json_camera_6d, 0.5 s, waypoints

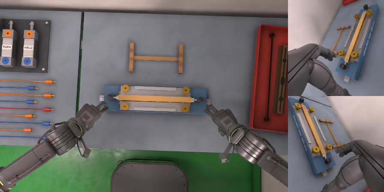R 244 88 1060, 0 11 99, -52 -85 9, 81, tips 13 -10 103, 20 89 104, 5 89 105, -8 34 56, -18 33 50. L -163 75 1063, 1 10 99, -63 78 -7, 81, tips 13 10 103, 20 -89 104, 5 -90 106, -8 -33 55, -18 -33 50. Base. Camera 1240, 0 -11 -99
{"right": {"position": [0.244, 0.088, 1.060], "rotation": [-0.856, 0.514, -0.053, -0.517, -0.851, 0.091], "gripper": 0.081, "thumb": [0.013, -0.010, 0.103], "index": [0.020, 0.089, 0.104], "middle": [0.005, 0.089, 0.105], "ring": [-0.008, 0.034, 0.056], "little": [-0.018, 0.033, 0.050]}, "left": {"position": [-0.163, 0.075, 1.063], "rotation": [0.780, 0.621, -0.073, -0.625, 0.777, -0.073], "gripper": 0.081, "thumb": [0.013, 0.010, 0.103], "index": [0.020, -0.089, 0.104], "middle": [0.005, -0.090, 0.106], "ring": [-0.008, -0.033, 0.055], "little": [-0.018, -0.033, 0.050]}, "base": [0.000, 0.000, 0.000]}

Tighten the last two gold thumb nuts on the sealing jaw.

{"right": {"position": [0.246, 0.088, 1.059], "rotation": [-0.835, 0.547, -0.057, -0.550, -0.830, 0.089], "gripper": 0.081, "thumb": [0.013, -0.010, 0.103], "index": [0.020, 0.089, 0.105], "middle": [0.005, 0.090, 0.105], "ring": [-0.008, 0.034, 0.056], "little": [-0.018, 0.033, 0.050]}, "left": {"position": [-0.165, 0.074, 1.062], "rotation": [0.801, 0.594, -0.067, -0.598, 0.797, -0.079], "gripper": 0.081, "thumb": [0.013, 0.010, 0.104], "index": [0.020, -0.088, 0.105], "middle": [0.005, -0.089, 0.105], "ring": [-0.008, -0.033, 0.055], "little": [-0.017, -0.033, 0.050]}, "base": [0.000, 0.000, 0.000]}
